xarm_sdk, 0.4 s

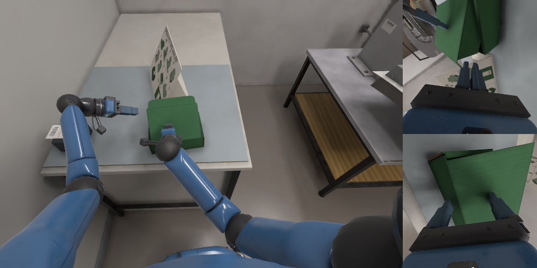R 589 61 104, 72 3 -69, 69 3 73, 85. L 688 202 173, 29 -78 -55, 42 63 -66, 9. Base. Camera 103 -8 763, 59 -7 -80, -12 -99 0
right.set_servo_cartesian([589.4, 61.3, 104.4, 133.5, 0.1, 92.4])
right.set_gripper_position(772)
left.set_servo_cartesian([687.7, 202.1, 173.4, -130.0, 30.6, 177.5])
left.set_gripper_position(83)
base.move(0.0, 0.0, 0.0)

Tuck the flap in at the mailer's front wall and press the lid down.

right.set_servo_cartesian([589.7, 60.7, 103.9, 133.6, 0.1, 92.4])
right.set_gripper_position(771)
left.set_servo_cartesian([741.9, 176.3, 198.6, -143.1, 29.3, 179.4])
left.set_gripper_position(0)
base.move(-0.1, -0.2, 0.0)
